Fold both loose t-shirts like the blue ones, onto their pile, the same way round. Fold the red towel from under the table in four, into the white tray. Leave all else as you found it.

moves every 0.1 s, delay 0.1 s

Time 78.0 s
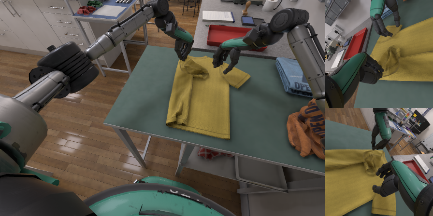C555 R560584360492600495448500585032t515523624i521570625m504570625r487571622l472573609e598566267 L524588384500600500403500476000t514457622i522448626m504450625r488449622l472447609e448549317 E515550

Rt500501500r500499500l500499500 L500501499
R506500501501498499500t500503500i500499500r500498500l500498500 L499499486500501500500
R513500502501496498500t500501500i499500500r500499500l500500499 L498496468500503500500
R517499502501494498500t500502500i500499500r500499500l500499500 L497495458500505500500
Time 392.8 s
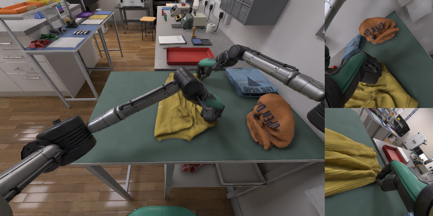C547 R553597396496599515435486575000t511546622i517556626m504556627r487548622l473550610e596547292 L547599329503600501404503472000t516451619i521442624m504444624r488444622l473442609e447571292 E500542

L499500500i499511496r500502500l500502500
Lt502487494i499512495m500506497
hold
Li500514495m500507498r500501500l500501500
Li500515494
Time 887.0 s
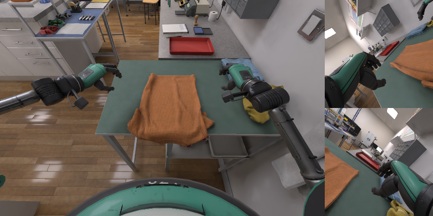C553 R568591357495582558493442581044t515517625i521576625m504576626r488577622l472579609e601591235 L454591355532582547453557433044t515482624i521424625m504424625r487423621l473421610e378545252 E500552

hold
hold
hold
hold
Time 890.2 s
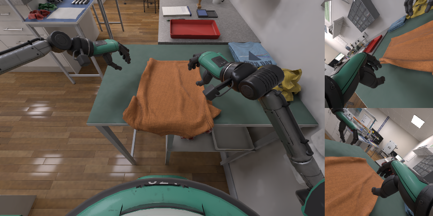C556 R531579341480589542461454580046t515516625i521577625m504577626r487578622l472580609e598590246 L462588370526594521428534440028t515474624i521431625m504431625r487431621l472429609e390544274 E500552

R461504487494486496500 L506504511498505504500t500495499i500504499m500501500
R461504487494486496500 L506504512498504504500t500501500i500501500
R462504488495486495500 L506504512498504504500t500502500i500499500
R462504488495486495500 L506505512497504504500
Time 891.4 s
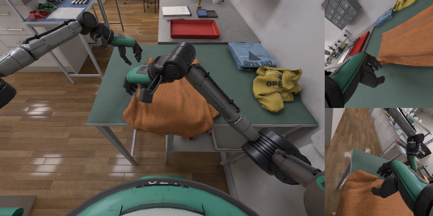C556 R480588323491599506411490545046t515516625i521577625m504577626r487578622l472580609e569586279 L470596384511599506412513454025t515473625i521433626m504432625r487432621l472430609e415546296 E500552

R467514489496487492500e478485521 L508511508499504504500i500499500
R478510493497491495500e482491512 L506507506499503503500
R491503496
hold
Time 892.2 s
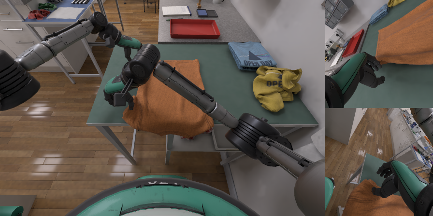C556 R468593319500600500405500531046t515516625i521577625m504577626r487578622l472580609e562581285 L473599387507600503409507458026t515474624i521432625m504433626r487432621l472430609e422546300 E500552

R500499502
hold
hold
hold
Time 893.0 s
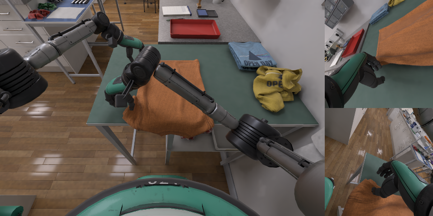C556 R469595319499600500405499531046t515516625i521577625m504577626r487578622l472580609e563582284 L475601389507600503409507458026t515474624i521432625m504433626r487432621l472430609e426546301 E500552

R501509500 L511502506
R501508499 L511501502
R501508499 L511501501
R500508500 L512502501
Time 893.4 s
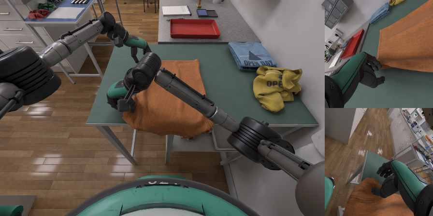C556 R469599319499600500405499531046t515516625i521577625m504577626r487578622l472580609e564583283 L479602391507600503409507458026t515474624i521432625m504433626r487432621l472430609e433546303 E500552

R500509500 L508503501
R500509500 L502506500
R500508499 L499507500
R500507499 L499506500
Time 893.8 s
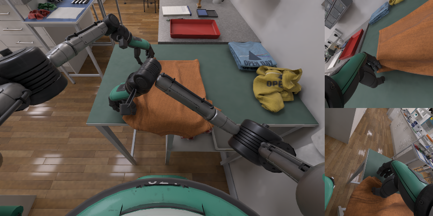C556 R469603319500600500405500531046t515516625i521577625m504577626r487578622l472580609e565584281 L482604392507600503409507458026t515474624i521432625m504433626r487432621l472430609e436546303 E500552

R500504500 L500503500
hold
hold
Rt501503500i500498500m500498500r500497500l500498500 Lt500499500i500502500m500501499r500501500l500502500
Rt501504499i500499500m500498499r500494500l500494500 Lt500496499m500502499r500506500l500507500
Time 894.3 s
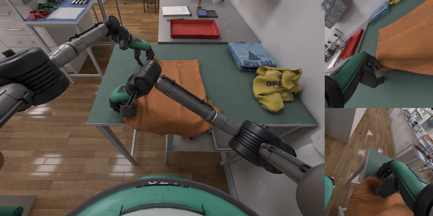C556 R469604319500600500405500531046t515516625i521577625m504577626r487578622l472579609e565584281 L482604392507600503409507458026t515474624i521432625m504433626r487432621l472430609e437547304 E500552

R500502500t501509499i500496500m500497499r500494500 Lt501492498i500504499m500503499r500506500
R500502500500500500500t500502500i500499500m500499500r500499500l500499500 Lt501491498i500504499r500505500
Rt501505500i500498500m500499500r500497500l500498500 Lt501493499
Rt500501500i500498500m500499500r500501500l500501500 Lt501492498i500504499m500502499
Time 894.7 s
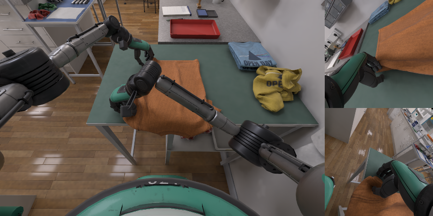C556 R469604319500600500405500531041t515519624i521574625m504574625r487573622l472575610e565584281 L482605392506600503409507458016t516467623i521436625m504436625r487438621l472437609e437547304 E500552

Rt500504500r500497500l500497500 L500501501i500504499m500503499r500501500l500501500
Rt501511498i500495499m500497499r500497500l500497500 Lt500496499m500503500r500502500l500502500
R500502501t500502500i500499500m500500501r500499500l500499500 Lt499509503i500497501m500498501r500496500l500496500
Rt501508499i500497500m500498500r500498500l500497500
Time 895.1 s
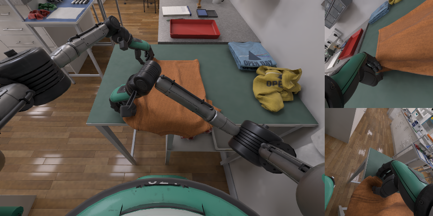C556 R469604319500600500405500531035t515522624i521571625m504572625r488569622l472572610e565584281 L482605392507600503409507458008t516461621i521439624m504438624r487440621l472438609e437547304 E500552

Rt500500501i500502501m500500501r500503500l500503500 Li500495502m500497501
Rt500501501i500499501m500497500r500501500l501500500 Lt499504501i500499501m500500501r501500500l500500499
Rt500503500i500499500m500499500r500496500l501497500 Lt500499500i500501500m500501500r500505500l500505500
Rt500509498i500495499m500497499r500494500l500494500 L500502501t499502501i500503500m500502500r500502500l500502500
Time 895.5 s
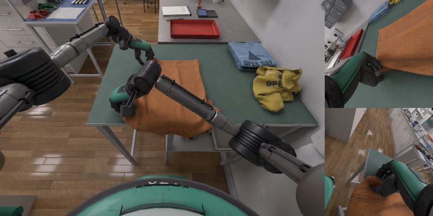C556 R469604319500600500405500531034t515521625i521570626m504571625r487570622l473572610e565584281 L482605392507600503409507458015t516466623i521436626m504436625r488437621l472435609e437547304 E500552

Rt500503500i500498500m500499500r500497500l500498500 Lt499500500i500503499m500501499r500505500l500505500
Rt500509498i500496499m500498499r500497500l500497500 Lt500495499i500505499m500502500
Rt501516496i500493498m500497499 Lt500491497i500506498m500502499
Rt502525493i500489497m500494498 L500502501t500490497m500502499
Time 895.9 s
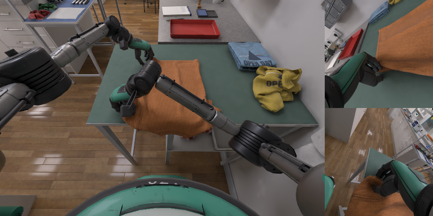C556 R469604319500600500405500531028t515524624i521566625m504569625r488565622l473567610e565584281 L482605392507600503409507458012t516465623i521440625m504438625r488441622l472440609e438547304 E500552

Rt503527491i499488497m500493499r500499500 Lt501490497i499506498m500503499r500501500l500501500
Ri499491498m500494499r500498500l500498500
Rt501509497m500496499r500496500l500496500 L499501500t499510504i500498502m500499502r500497500l500497500
Rt501508498i500492498m500496500r500495500l500495500 Lt499509503i500497501m500498501r500501500l500501500
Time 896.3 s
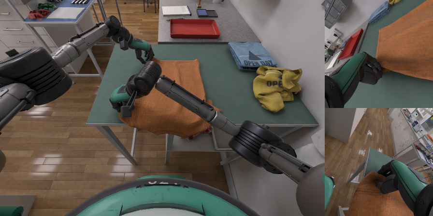C556 R469605319500600500405500531003t516543620i520560624m504562623r488563622l472565610e565585281 L482605392507600503409507458000t516455621i520443624m504441624r488442621l472441609e438547304 E500552

R500500500t501507498 Lt500501501i500501500m500501500r500502500
Rt501510496i500490497m500496499r500497500l500497500 L500502501t500504501i500499500m500500501r500502500l501502500
Rt501511496m500496499r500497500l500497500 Lt500499500i500501500m500501500r500502500l501502500
Rt501510496i500490497 L501502501t500492498i500504499m500502499
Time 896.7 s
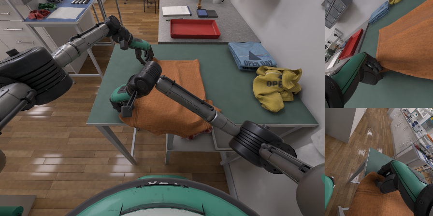C556 R469604319500600500405500531002t516542621i521559624m504560624r488558622l472560610e565585281 L482605393507600503409507458006t516462623i521442624m504441625r488443622l472441609e439546304 E500552

Rt501509497 Lt501486495i500507498m500503498
Ri500491497r500499500l500498500 Lm500503499r500501500l500501500
R500501500t500507498i499492498r500499500 L500501500t501494498r500501500l500501500
Rt500509497i499491497m500497499 Lt499508504i500498502m500499502r500499500l500499500
Rt501514494i499488496m500496499r500499500 Lt500508503i500498501m500497502r500501500l500501500
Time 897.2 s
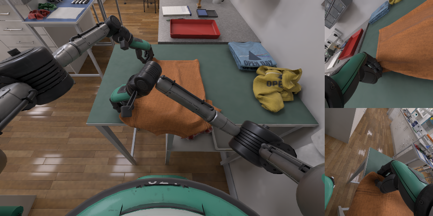C556 R469604319500600500405500531002t516542621i521559625m504559624r488556622l472557610e565585281 L483605393507600503409507458000t516454621i521444624m504444624r488445622l473443609e439546304 E500552

Rm500496499r500499500 Lt500499499i500502499m500501500r500502500l500502500
Rt501514494l500499500 Lt500501500i500499500m500499500r500501500l500501500
Rt502517492i499486495m501495498r500499500 Lt500501502i500501501m500502501r500502500l500502500
Rt502520491i499484494m501494498 Lt500501502i500502501m500504501r500505500l500505500
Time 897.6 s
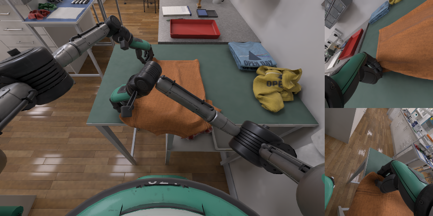C556 R469604319499600500405500531001t516542621i521559625m504558624r488555622l472557610e565585281 L483605393507600503409507458000t515458623i521444624m504443625r488446622l473444609e439546304 E500552

Rt502521490r500499500 L500502500t500498501i500503501
Ri500483494m500494498l500499500 Lt500496500i500505500m500506499r500505500l500505500
Rt502522489r500499500 L500503500t500495500i500505499m500506499r500503500
Ri499482493m500493497r500499500l500498500 Lt500495500i500507499m500506500
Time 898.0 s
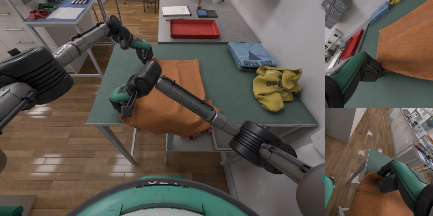C556 R469604319499600500405499531000t516542622i522558625m504557624r488554622l472556610e565585281 L483604393507600503409508458000t515458625i521447626m504448625r488452622l472450609e439546304 E500552

Rr500498500 Lm500505500
Rt502523489 Lt500490497i499508498m500503499
R501502501 Lt502478492i498514495m500506497
Lt503467485i497520492m501508495
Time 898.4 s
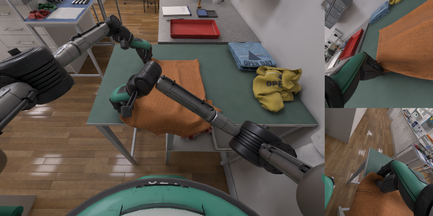C556 R469604319499600500405499531000t516542622i521558625m504556624r488552622l472554610e565585281 L483604393507600503409507458000t515457626i521448626m504451626r488453622l472451609e439546304 E500552

Ri499482493m500493497 Lt504465483i498522490m501509495
hold
hold
Rt502523489r500499500l500499500
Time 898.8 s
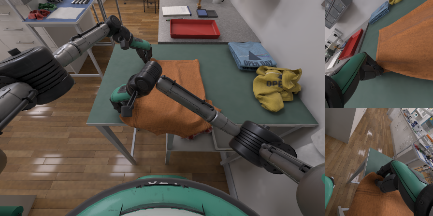C556 R469604319499600500405499531000t517543622i523558626m504556625r488551622l472553610e565585281 L483605393507600503409507458000t513453624i521449626m503453625r488453622l472451609e439546304 E500552

Rm501493497
Ri497482493
Rm501492497
Rt502524489 L499502501
Ri499481492 L497502501
Rr500499500l500499500 L495502502
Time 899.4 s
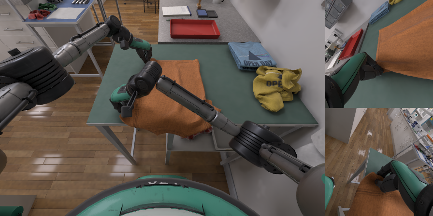C556 R469604319499600500405499531000t516542622i521558626m504556625r488551622l472553610e565585281 L483605393507600503409507458000t513453624i521449626m503453625r488453622l472451609e439546304 E500552

Rt503525488i498480492m500492496 L493502502t506468484i498521490
L493502501
L493502500
Rl501499500 L494502500
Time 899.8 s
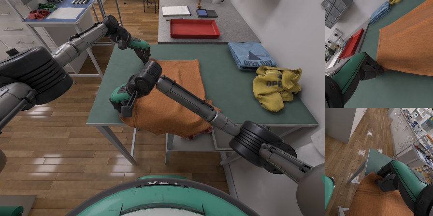C556 R469604319499600500405499531000t515543623i520558626m503555625r487550622l472552610e565585281 L480604393507600503410508458000t513451624i522448626m503452625r488453622l472451609e438546304 E500552

Ri499480492r500499500
hold
hold
Rm501492497
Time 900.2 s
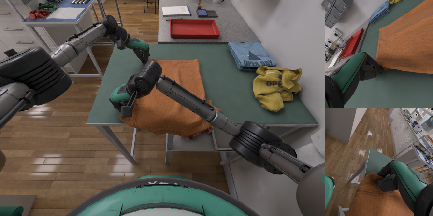C556 R469604319499600500405499531000t514543623i518558626m503555625r487549622l473551610e565585281 L480604393507600503409508458000t513451624i522448626m503452625r488453622l472451609e438546304 E500552

hold
hold
Rt505526487m502492496
Ri502479491
hold
Ri502479492
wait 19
L498499499499496503500
L497497498497493506500t505477489i498516493m502505497r499497500l500497500e485493498
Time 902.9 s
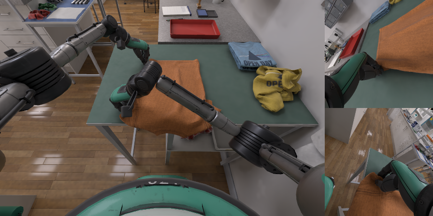C556 R469604319499600500405499531000t514542623i517558626m504555625r487549622l473551610e565585281 L480604393507600503409508458000t513451624i522448626m503452625r488453622l472451609e438546304 E500552

L498494497497492506500t503498498i499501499m501495500r500493500l499491501
L500494497497492506500t502514501i499489500m500488501r500483500l499485501
Rr500499500l500499500 L504496499t501519501i496483500m500487500r500486500l500485500
L508498501t502517502i499485501m500490500r500492499l501492499
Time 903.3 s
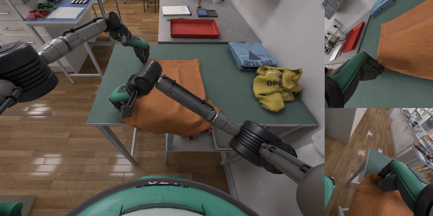C556 R469604319499600500405499531000t514542623i517557626m504555625r487549622l473551610e565585281 L479602391498600499415498448000t514450622i523447626m504448625r487445622l471442610e432543303 E500552

L510499501t500514501i499493500m501491500r500494500l501494499
L509500501r500496500
L505503501
L501506500m500499500
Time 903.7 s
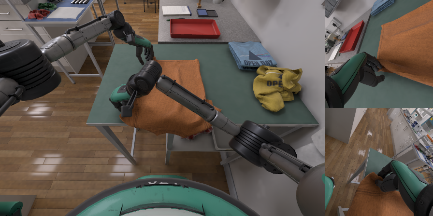C556 R469604319499600500405499531000t514542623i517558626m504555625r487548622l473550610e565585281 L482602392497600499415497447021t515471625i522434626m504434625r487434621l472432609e435543304 E500552

L500508500
L499508500
L496506500
L491505500
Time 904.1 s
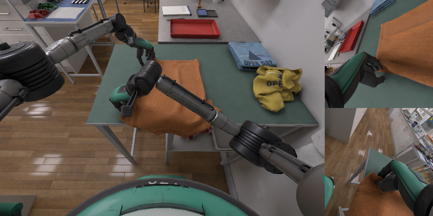C556 R469604319499600500405499531000t514542623i517558626m504555625r487548622l473550610e565585281 L483604392498600499415498447023t515473625i521435625m504434625r487433621l472431609e436544304 E500552

L488505501i499499500
L488505501
L488504501i499501500
L488504501
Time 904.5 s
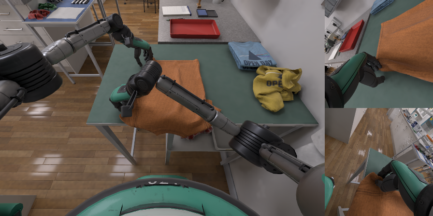C556 R469604319499600500405499531000t514542623i517558626m504555625r487548622l473550610e565585281 L480604392498600499415498447025t515473625i521432626m504433625r487433621l472431609e434544304 E500552

L488504501i500503500
L488504500i500504499
L488505500i500505499
L488505501i500506499
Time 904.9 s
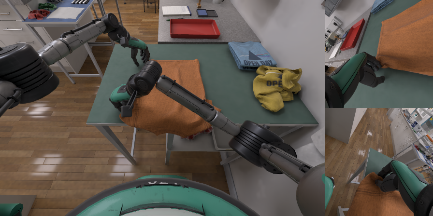C556 R469604319499600500405499531000t514542623i517558626m504555625r487548622l473550610e565585281 L476604392498600499415498447026t515473625i521431626m504433625r487433621l472431609e432544303 E500552

L488504501
L488503500t500503500i499503499m500497500r500497500l500497500
L490500499501499499500t500508500i499497499m500492500r500492500l500492500
L493495498502500496500i499495499
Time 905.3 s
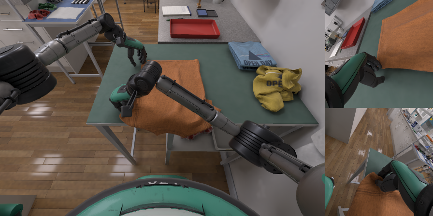C556 R469604319499600500405499531000t514542623i517558626m504555625r487548622l473550610e565585281 L471604392498600499415498447027t515474625i521432625m504432625r487431621l472429609e429545302 E500552

L496490497503500494500i500494500e481498494
L498489497503500494500i500496500
L499493498
hold
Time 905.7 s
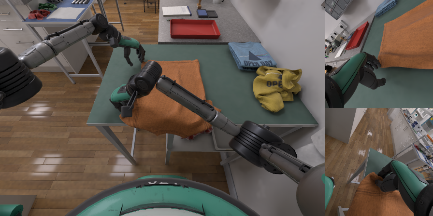C556 R469604319499600500405499531000t514542623i517557626m504555625r487548622l473550610e565585281 L470601391505600503415506447039t515480625i521426625m504426625r487425621l472423609e423545300 E500552

L500501500500500500500
hold
hold
hold
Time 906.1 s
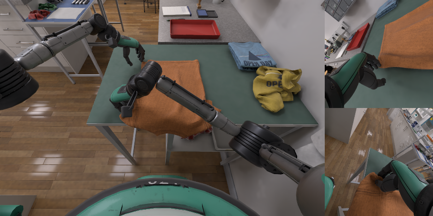C556 R469604319499600500405499531000t514542623i517557626m504555625r487548622l473550610e565585281 L470600391506600504415507447040t515481625i521426625m504426625r487425621l472423609e422545300 E500552

L500500501
L504500501
L510501500
L514502499500500501500
L514503499499500502500
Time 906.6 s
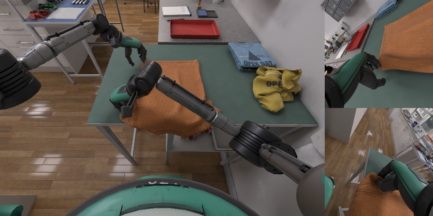C556 R469604319499600500405499531000t514542623i517557626m504555625r487548622l473550610e565585281 L474601391506600504415507447040t515481625i521426625m504426625r487425621l472423609e423545300 E500552

L511504499
L506506500
L501508500
L500509500
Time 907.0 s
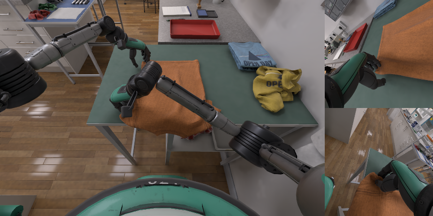C556 R469604319499600500405499531000t514542623i517557626m504555625r487548622l473550610e565585281 L477603390504600503415505447040t515481625i521426625m504426625r487425621l472423609e425545301 E500552

L500508501
hold
hold
hold
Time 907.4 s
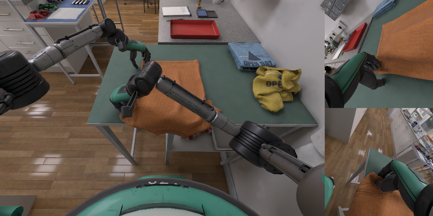C556 R469604319499600500405499531000t514542623i517557626m504555625r487548622l473550610e565585281 L477604391504600503415505447041t516481625i521426625m504426625r487425621l472423609e426546301 E500552

Lt499497500i500501501m500502500r500502500l500502500
Lt500496499i501500500m500501499r500505500l500505500
Lt500491499i500503500m500502500r500505500l500505500
Lt500486497i500505499m500503499r500504500l500504500
Lt500485497i500506499
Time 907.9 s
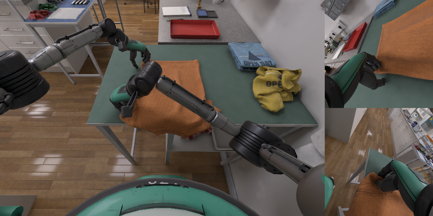C556 R469604319499600500405499531000t514542623i517557626m504555625r487548622l473550610e565585281 L477604391504600503415505447038t516480624i521427625m504427625r487430621l472428609e426546301 E500552

Lt500489498m500503499r500502500l500502500
Lt499508502i500498501m500499501r500496500l500496500
Lr500496500
Lt499511502i500496501m500497502
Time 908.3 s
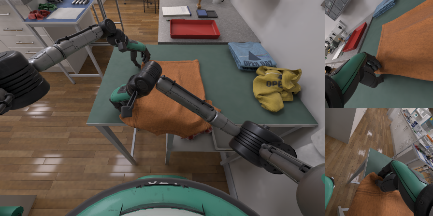C556 R469604319499600500405499531000t514542623i517557626m504555625r487548622l473550610e565585281 L477605391505600503415506447027t515471623i521430625m504429625r487428621l472426609e426547301 E500552

Lt500505501i500499500r500502500l500502500
Lt500506501i500501500m500501500r500502500l500502500
Lt500502501i500503500m500503500r500502500l500503500
Lt500501501i500501500m500501500r500505500l500505500
Lt501494499i500504499m500502499
Lt501487497i500507499m500504499r500505500l500504500
